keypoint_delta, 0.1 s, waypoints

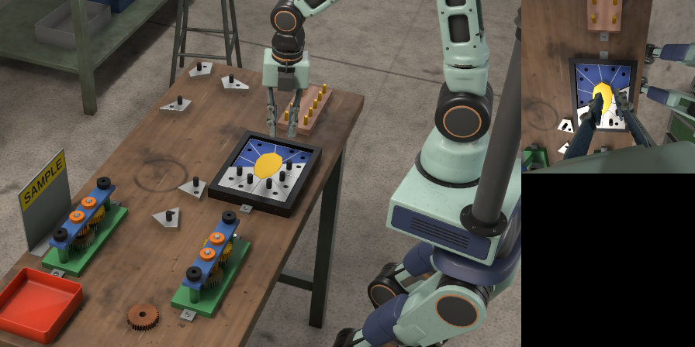R 81 1012 1459, -1 100 3, 100 1 -5, 25. Base. Camera 1126, 2 62 79, 100 -3 0

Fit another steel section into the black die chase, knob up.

R462498569498500508498500521 B500500500
